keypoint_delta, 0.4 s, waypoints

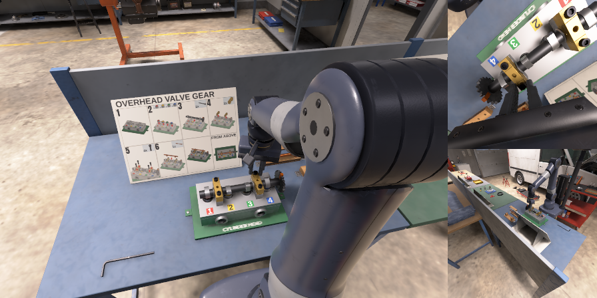R 98 526 418, 0 100 1, -98 0 18, 19. Base. Head -11 46. Camera 666, 0 72 70, 100 0 0

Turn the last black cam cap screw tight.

R501500500476500494522499506 B500500500
